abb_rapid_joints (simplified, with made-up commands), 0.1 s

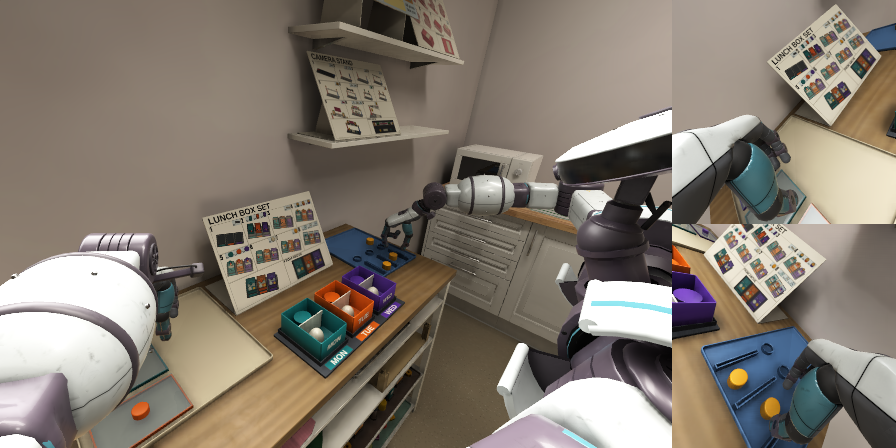R joints 123 78 -104 108 81 -46 8, 702 -429 71, 0 -5 -100, 91 42 -2, 28, tips 22 25 154, 22 92 155, 9 54 93. L joints 136 72 -109 102 90 -49 7, 755 410 155, 0 0 -100, -92 39 0, 43, tips 22 -26 153, 34 -90 155, 9 -90 154. Torso joints 421. Base. Camera 178 552 628, 60 -69 -41, -73 -68 7
T_ROB_R: MoveAbsJ [123.5,77.8,-103.7,107.9,80.8,-46.0,7.8], v10, fine, tool0;
T_ROB_R: g_MoveTo 27.9;
T_ROB_R: Set_thumb [21.7,24.6,153.6];
T_ROB_R: Set_index [21.7,91.8,154.6];
T_ROB_R: Set_middle [8.6,54.1,93.0];
T_ROB_L: MoveAbsJ [135.7,71.8,-109.2,101.6,90.0,-49.3,7.4], v10, fine, tool0;
T_ROB_L: g_MoveTo 43.5;
T_ROB_L: Set_thumb [21.5,-26.2,152.9];
T_ROB_L: Set_index [33.5,-90.0,154.5];
T_ROB_L: Set_middle [8.9,-90.3,154.1];
Set_torso [421.3];
Set_base [0.0,0.0,0.0];

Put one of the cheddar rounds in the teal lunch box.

T_ROB_R: MoveAbsJ [123.4,77.8,-103.8,108.0,80.2,-45.9,8.2], v20, fine, tool0;
T_ROB_R: Set_thumb [21.7,24.7,153.7];
T_ROB_R: Set_index [21.5,91.9,154.6];
T_ROB_R: Set_middle [8.6,54.2,93.2];
T_ROB_L: g_MoveTo 44.1;
T_ROB_L: Set_thumb [21.7,-26.1,152.9];
T_ROB_L: Set_index [33.5,-90.3,153.8];
Set_base [0.1,0.0,0.0];
